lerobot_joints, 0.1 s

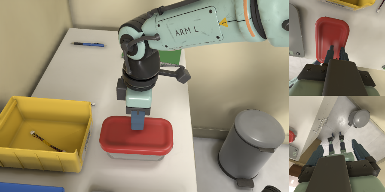R joints -44 16 -16 87 -18 81 31, 341 -61 257, 0 0 -100, 0 -100 0, 94. L joints -12 26 -26 87 -8 57 38, 414 301 88, 1 1 -100, 73 -69 0, 22. Torso joints 284. Camera 144 543 532, 51 -49 -71, -66 -75 4
{"right_j1.pos": -44.2, "right_j2.pos": 15.8, "right_j3.pos": -15.8, "right_j4.pos": 86.6, "right_j5.pos": -17.5, "right_j6.pos": 80.9, "right_j7.pos": 30.6, "right_grip.pos": 100, "left_j1.pos": -11.6, "left_j2.pos": 25.6, "left_j3.pos": -26.4, "left_j4.pos": 87.1, "left_j5.pos": -8.2, "left_j6.pos": 56.9, "left_j7.pos": 37.7, "left_grip.pos": 24, "t1.pos": 283.6}

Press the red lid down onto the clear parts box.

{"right_j1.pos": -44.1, "right_j2.pos": 15.8, "right_j3.pos": -15.8, "right_j4.pos": 86.6, "right_j5.pos": -17.5, "right_j6.pos": 80.9, "right_j7.pos": 30.6, "right_grip.pos": 100, "left_j1.pos": -9.9, "left_j2.pos": 24.0, "left_j3.pos": -26.8, "left_j4.pos": 90.5, "left_j5.pos": -8.4, "left_j6.pos": 54.6, "left_j7.pos": 35.7, "left_grip.pos": 24, "t1.pos": 283.6}
